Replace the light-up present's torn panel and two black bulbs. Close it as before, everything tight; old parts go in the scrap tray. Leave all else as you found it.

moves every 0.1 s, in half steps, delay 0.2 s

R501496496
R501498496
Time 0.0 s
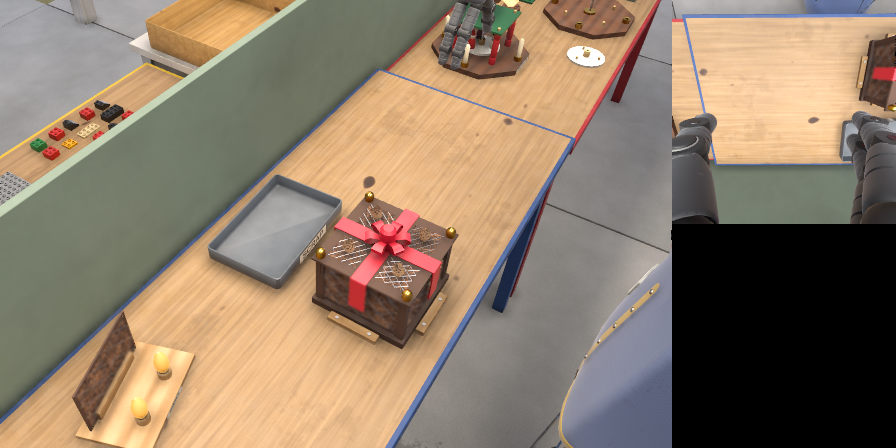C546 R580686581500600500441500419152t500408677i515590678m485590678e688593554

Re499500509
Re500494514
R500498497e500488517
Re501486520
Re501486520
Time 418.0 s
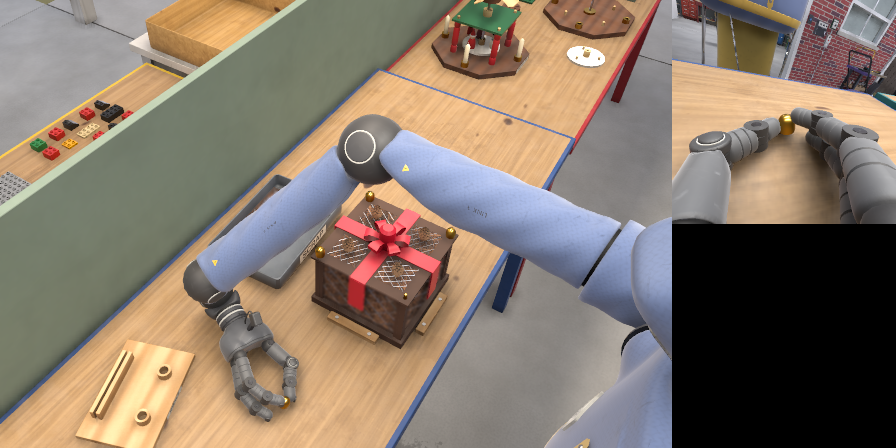C546 R480782413557524421424478439021t500485675i515517677m485540683e521674468

Rm500508500
Rt500498499i500501499m500506499
Rt500496498i500503499m500506499
Ri500503499m500506499
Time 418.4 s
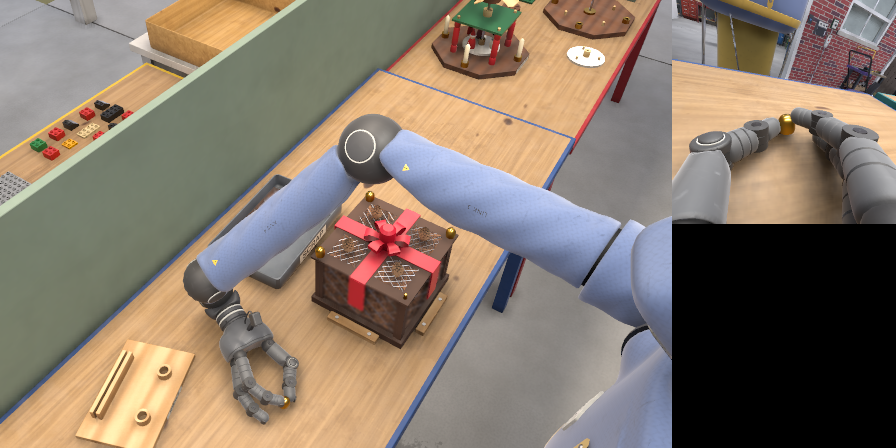C546 R480782413557524421424478438026t500485675i515517677m485549684e521673468

Rt500496499i500503499m500507499
Rt500492501i500505500m500508499
Rt500492502i500506501m500508499
Rt500494502i500507501m500508499
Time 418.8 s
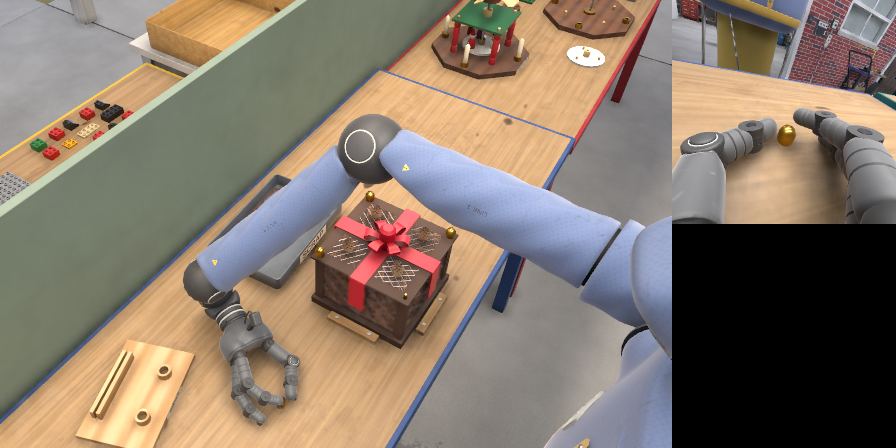C546 R480782413557524421424478438039t500478674i515521676m485558682e521673468

Rt500497502i500507502m500508499
Rt500498502m500508499
Rt500498502m500508499
Rt500498502m500507499
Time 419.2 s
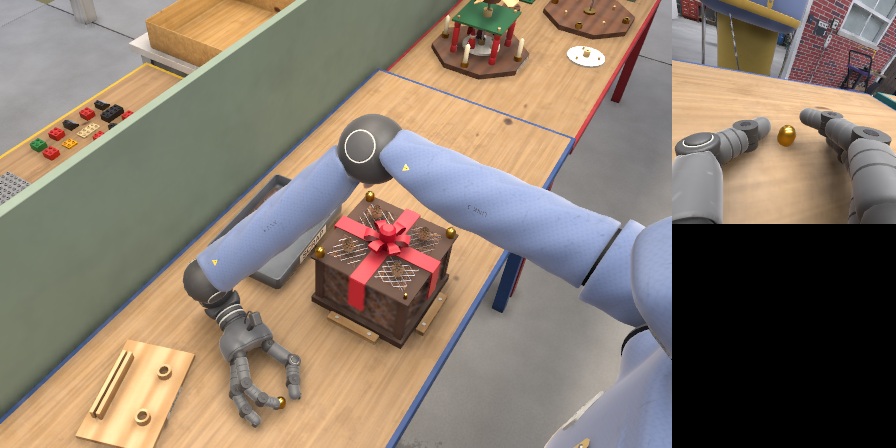C546 R479782413557524421424478438053t500473676i515529678m485567681e521673468

Rm500505498
Rt500499500m500504498
Rt500501499i500498500m500505498
R502484497i500496500m500495499
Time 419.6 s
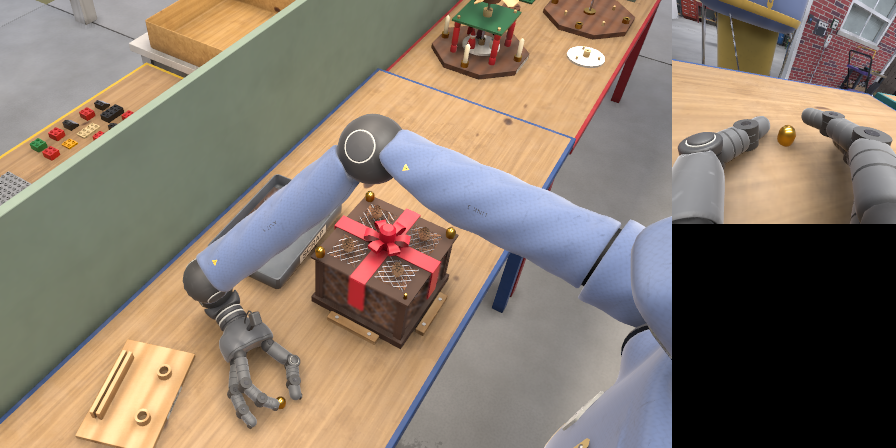C546 R479782413557524421424478438057t500472678i515530678m485574680e521673468

R501464496m500490499
R500452497507502505500m500490500
R501452496515504510500m500489500
R501462496525504517500m500488500
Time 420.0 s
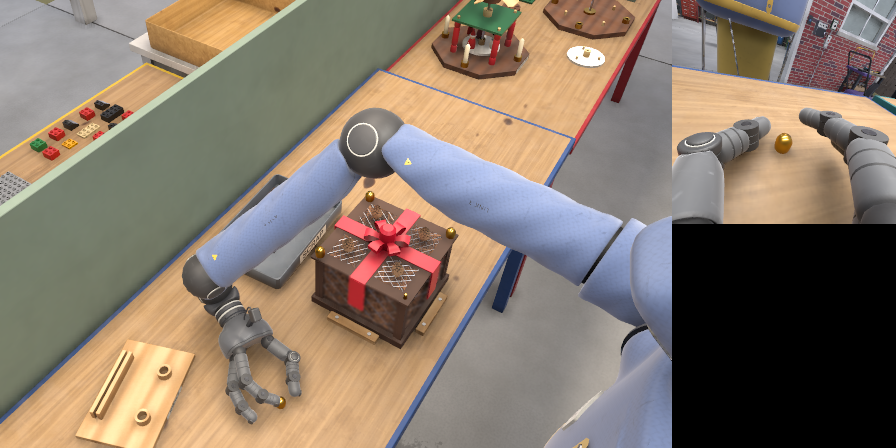C546 R479777413556527422424478438051t500473677i515526678m485567678e524669471

R499474494533504523500m500489500
R500480493540506526500m500489500e579486575
R499478492547506531500m500488500
R497476490550502533500m500488500
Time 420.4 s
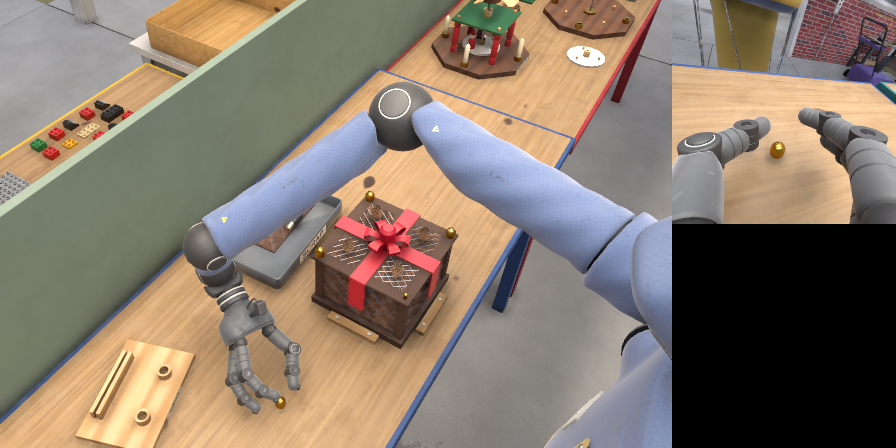C546 R479772412549547427425480436045t500473677i515526678m485555678e534667483

R498482489546486535500m500488500
R497488490543468536500m500488500
R500494490540458533500m500488500
R501494491535452534500m500488500e472408446
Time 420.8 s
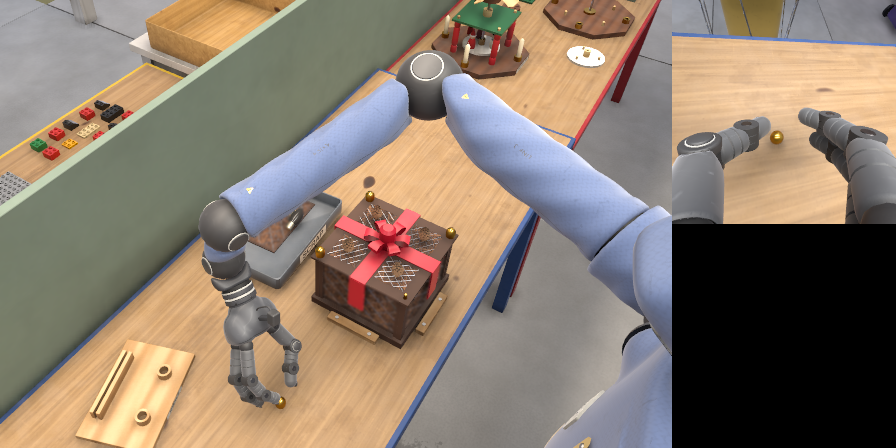C546 R479769412536582455437486424037t500473677i515526678m485539678e543651488

R505494493531450536500t500502499i500498499m500500499e483418454
R506494495528450540500t500500499i500499500m500499500e495428465
R506496495524450542500t500501500i500499500m500498500e506440477
R505498493517448539500t500504499i500497499m500494499e512452489
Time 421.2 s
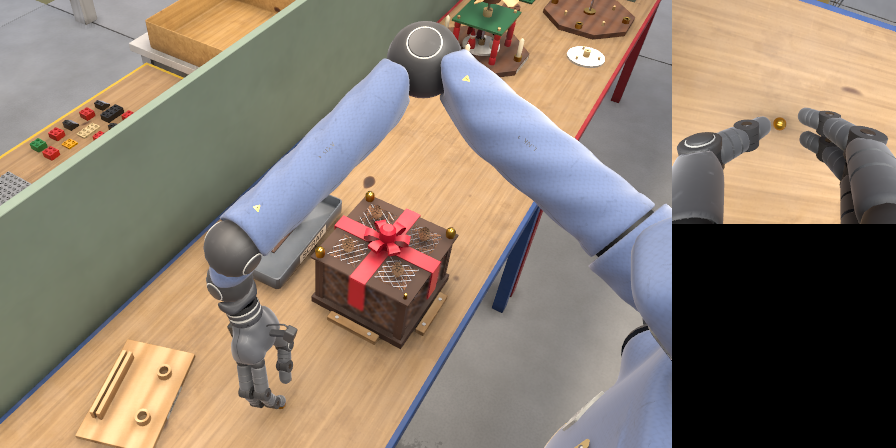C546 R479769411525596484466493406032t500474676i515525678m485532678e540637480

R503500495510442531500t500508498i500494498m500492498
R501504498505438521500t500498500i500501500m500496500
R500508500500434510500m500499501
R498510499499432502500e495490489
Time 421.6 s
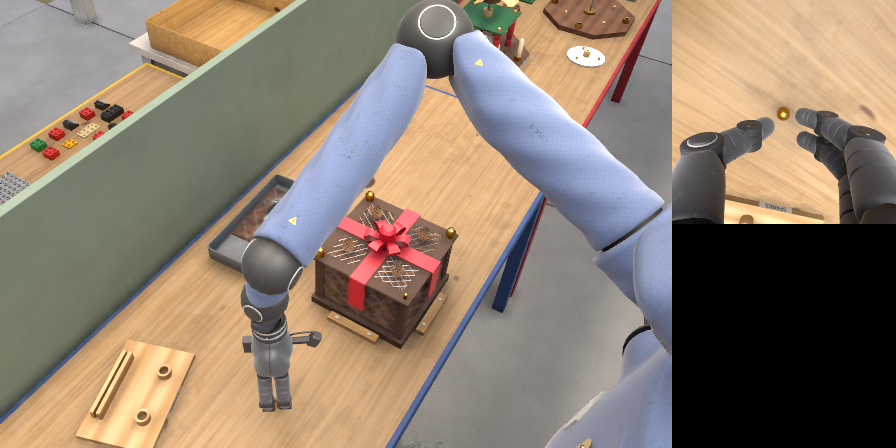C546 R479769411502600500507500400022t500479675i515521677m485526677e542626477

R497508498500432500500t500498501e492486484
R497508498500434500500e492488484
R500508497499434502500e494492488
R500508500500440500500e494492488
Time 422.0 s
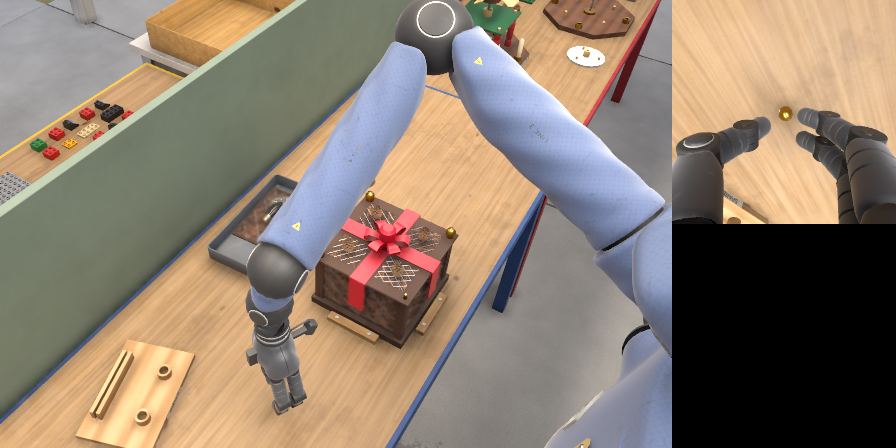C546 R478772412500600500554500416030t500473676i515525678m485526678e542623475

R501506498500454500500
R501504498500470500500
hold
R500498497
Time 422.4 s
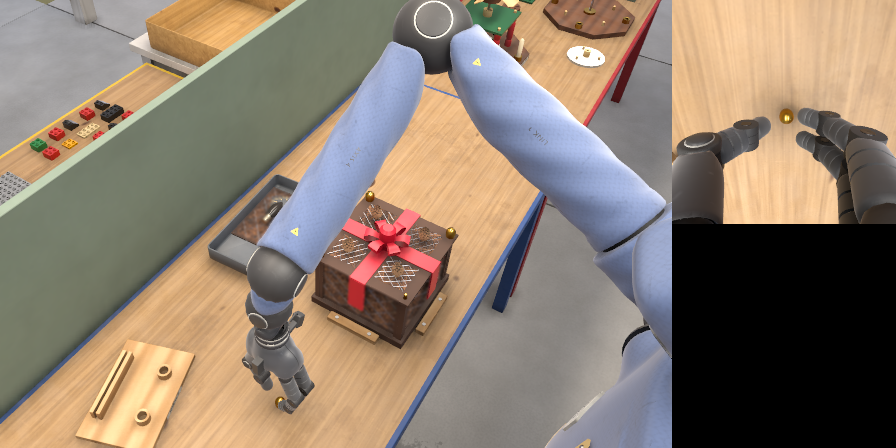C546 R478774412501600500583500445030t500473677i515525678m485526678e540621472

hold
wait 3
R498496499
hold
hold
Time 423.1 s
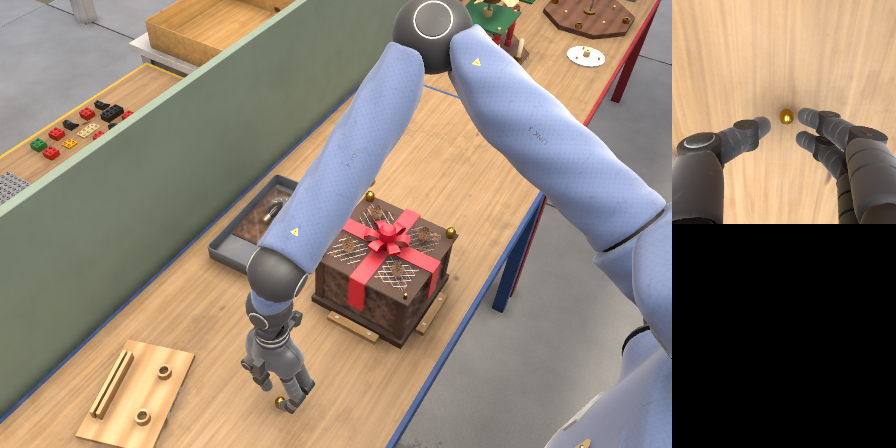C546 R478774412500600500584500446030t500473677i515525678m485526678e540621472

hold
R501514498
R501530498
R501534498
R502530497
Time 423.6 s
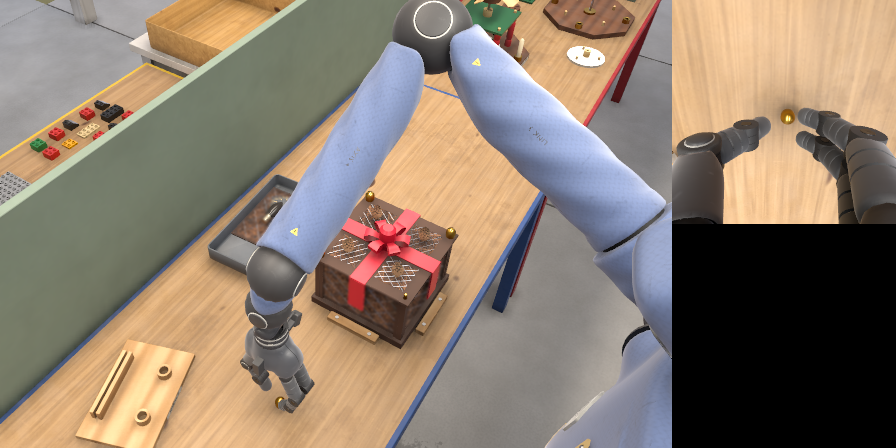C546 R478775412500600500584500446030t500473677i515525678m485526678e540621472

R502516497502498501500
R501504498
R501498498
hold
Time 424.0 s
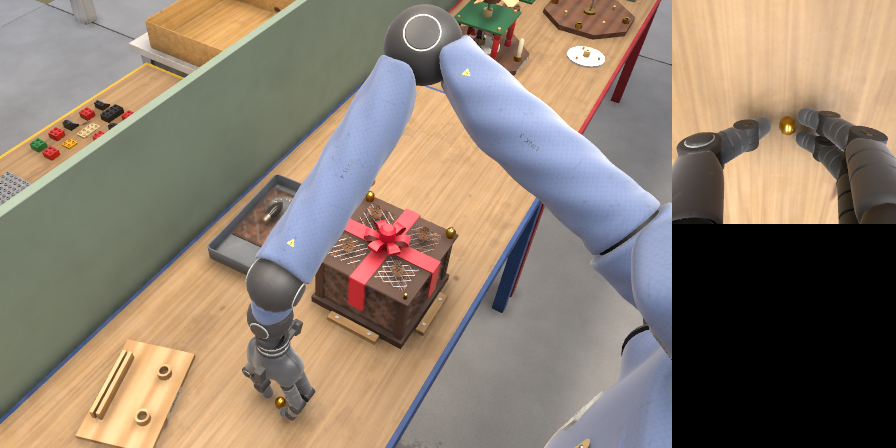C546 R478781412500600500584500446030t500473677i515525678m485526678e537626472

Rt500504500i500496500m500496500
Rt500512500i500489500m500488500
Rt500512500i500489500m500488500
Rt500503499i500498499m500497499
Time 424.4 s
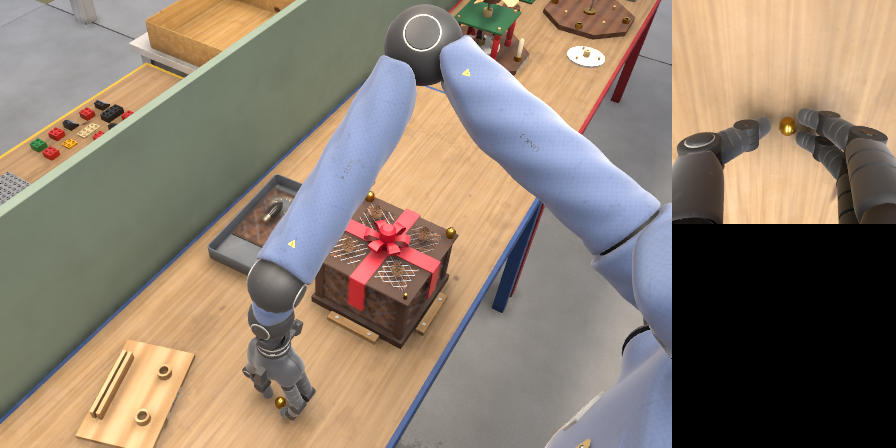C546 R478781412500600500584500446026t500475677i515523678m485524678e537626472

Rt500503500i500498500m500497500
Rt500504499i500498500m500497499
Rt500509497i500494498m500493498
Rt500512495i500491497m500490496
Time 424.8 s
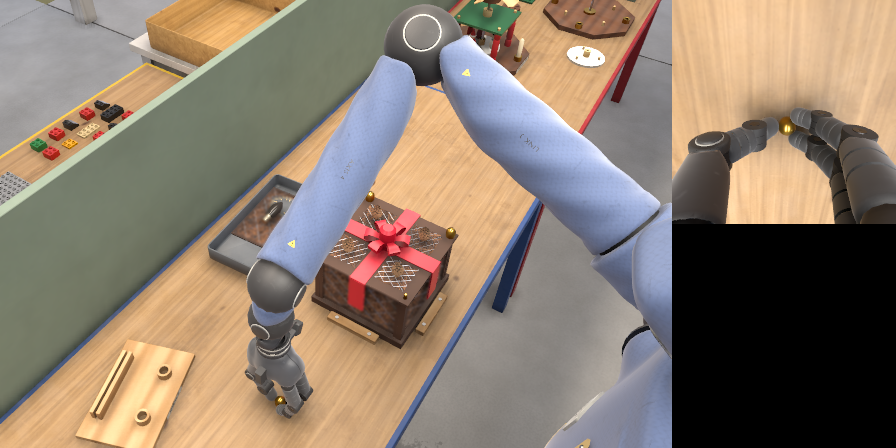C546 R478781412500600500584500446012t500482676i515517677m485517678e537626472

R500496497
R500490497e503494500
R500482497t500508497i500494498m500492498e506488499
R501480498t500507497i500495498m500494498e508488503
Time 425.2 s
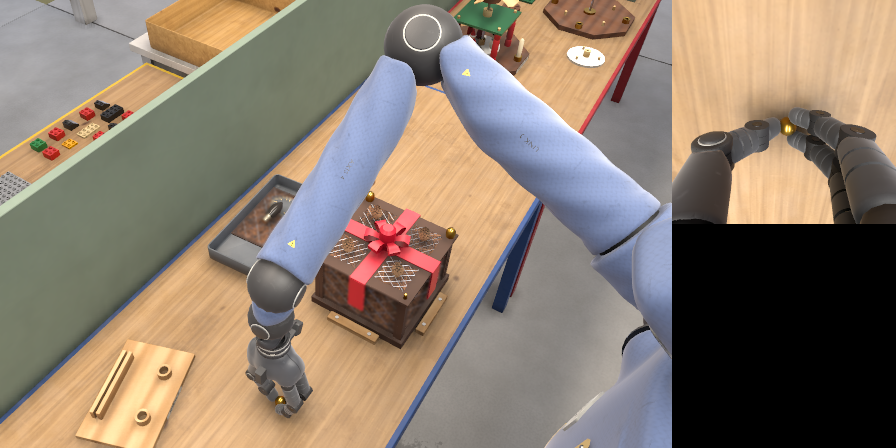C546 R478781412500600500584500446007t500485676i515515677m485515678e537626472

R501482498e507494505
Re503498502
R501494496
hold
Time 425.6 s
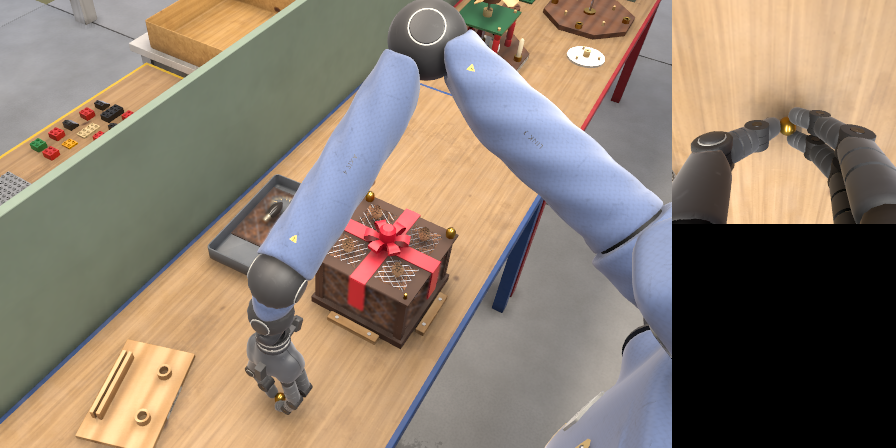C546 R478778412500600501584500446007t500485676i515515678m485515678e539623472

hold
R504476501
R512452504
R531432515e549454520
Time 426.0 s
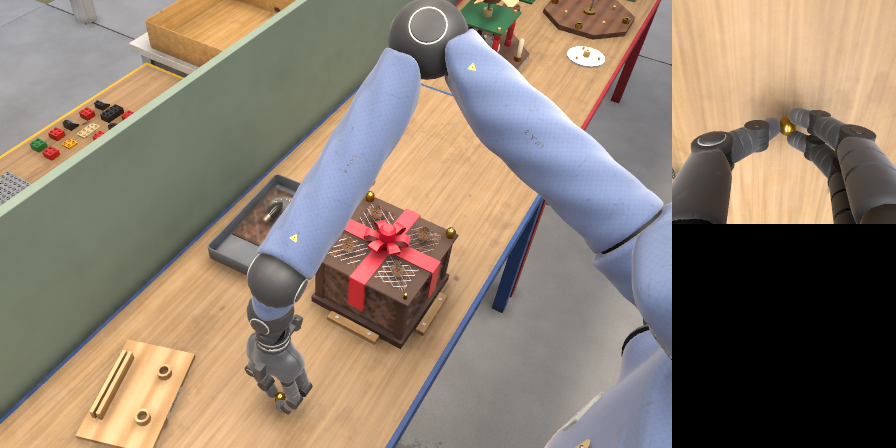C546 R478777412500600501584500446007t500485676i515515678m485515678e539623472

R550426526e566444527
R565424533e581444535
R571426535t500508497i500494498m500493497e588448538
R572430536t500509497i500493498m500492497e592452536
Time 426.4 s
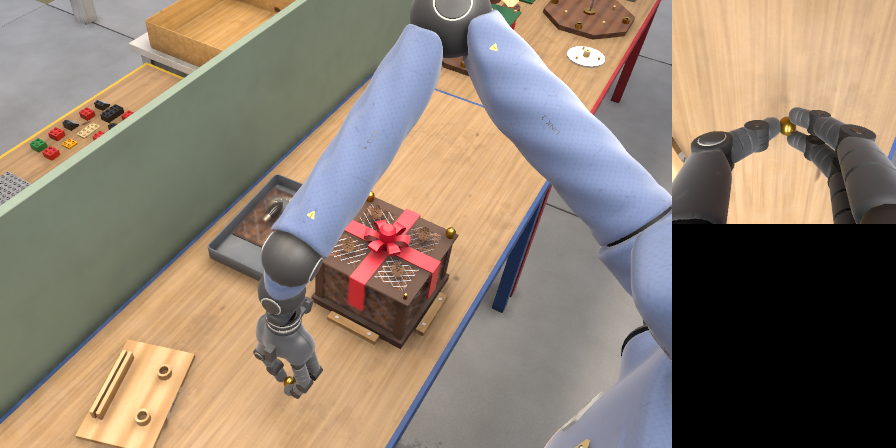C546 R484765416500600501584501446007t500485676i515515677m485515678e549613475

R572430536t500510496i500492497m500491497e597454536
R572430536500500497500e600456532
R574428537e605456528
R574430537e608460525
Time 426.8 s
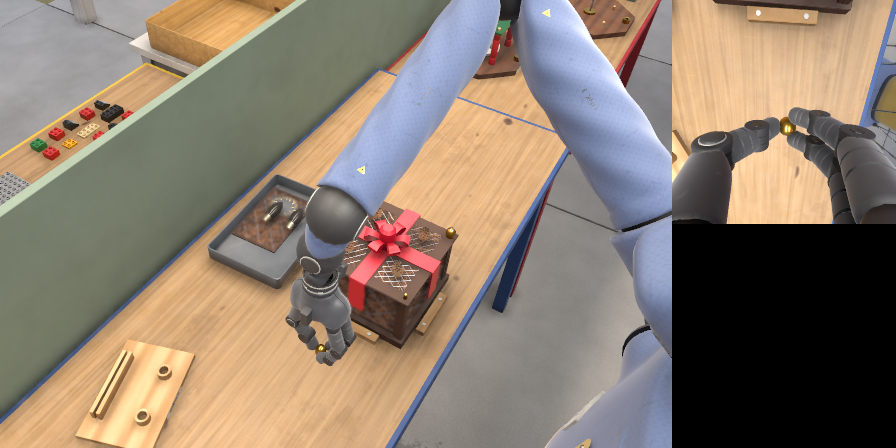C546 R502748425499600500584501446007t500485676i515514678m485514678e574600484

R574428537e611464522
R576434539e614472522
R580440539e617480521
R585456543e619492525
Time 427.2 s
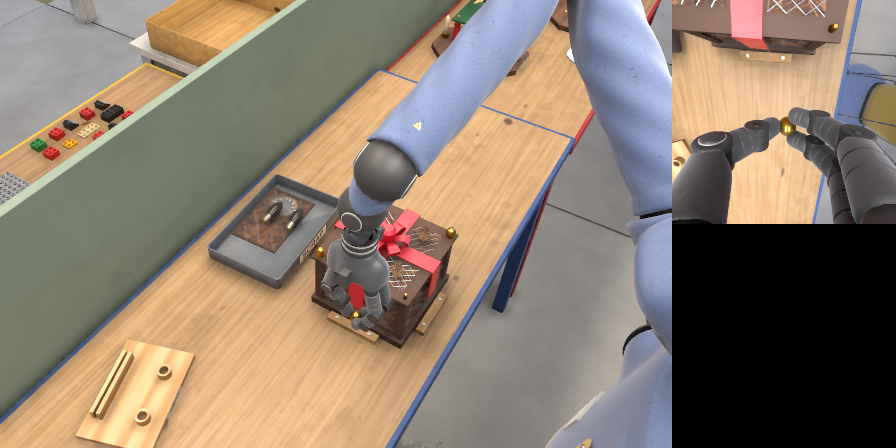C546 R515735432499600500584501446007t500485676i515514677m485514678e592593488

R585480543
R571522535e571556555
R547556523e528576561
R521562512e497576552
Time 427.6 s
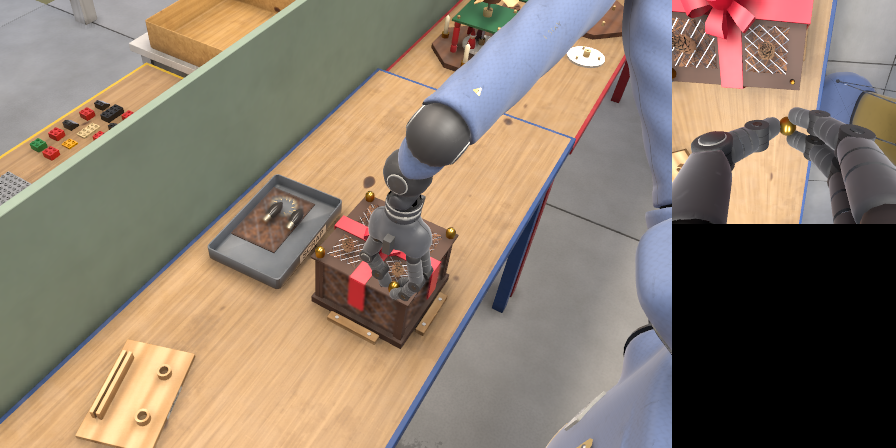C546 R533727442499600500584501446007t500485676i515514677m485514678e617591493

R506546502501500498500t500509496i500494498m500493497e488564541
R501524496t500508497i500495498m500494498e494542525
Rt500507497
hold
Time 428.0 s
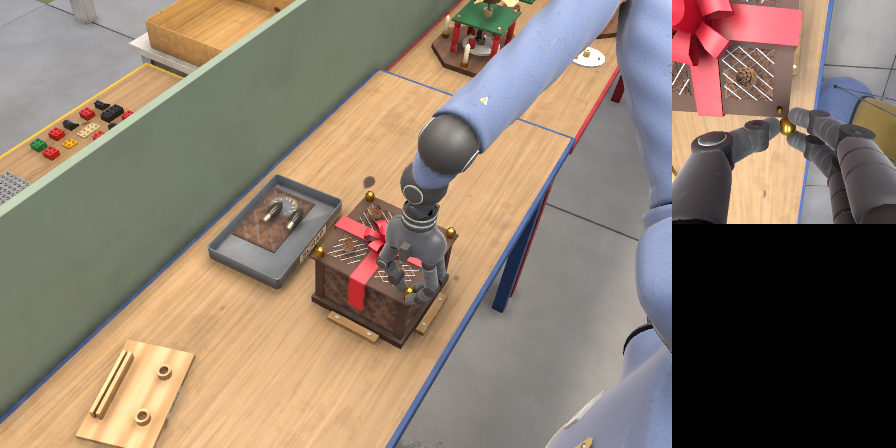C546 R539739446500600500584499446007t500485676i515514677m485514678e619607504

hold
hold
R499498502
R498498506
